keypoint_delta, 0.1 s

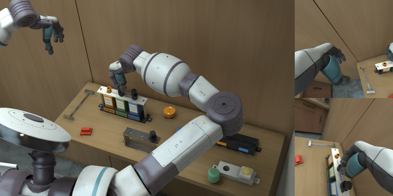R -197 1133 1289, -1 100 0, -50 0 87, 15, tips 22 40 153, 33 75 154, 9 75 155. L -456 925 1344, 0 100 0, -20 0 -98, 64, tips 21 -16 153, 34 -100 155, 9 -100 155. Camera 1301, -5 68 73, 100 7 0

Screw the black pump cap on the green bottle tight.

R500500500488500510512500490t501511497i499496499m499493497 L500500500499501496501500505t500500500i500500500m500500500
